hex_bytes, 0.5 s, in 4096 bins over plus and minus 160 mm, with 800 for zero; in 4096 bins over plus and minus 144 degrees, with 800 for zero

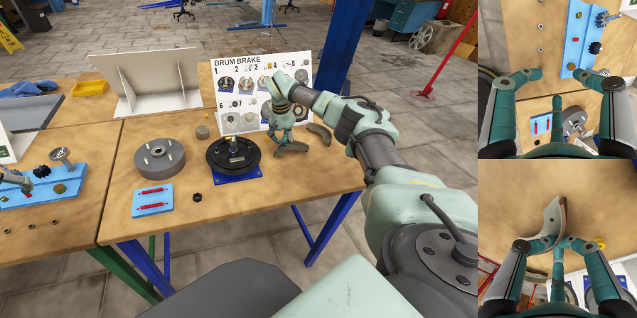R 173 540 636, 20 98 3, -47 7 88, 1, tips 0 -11 146, 5 5 144, -5 5 144. L -546 411 300, -25 91 34, -73 -40 56, 56, tips 0 36 147, 31 -18 146, -31 -18 147. Base. Head -31 45. Camera 575, 0 71 71, 100 0 0

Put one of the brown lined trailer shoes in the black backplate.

9117CC4087CB7ED719D218008407D17B87DA7AC8477D47AD8008008008008008009B4800800800800800800800800800800800800800800
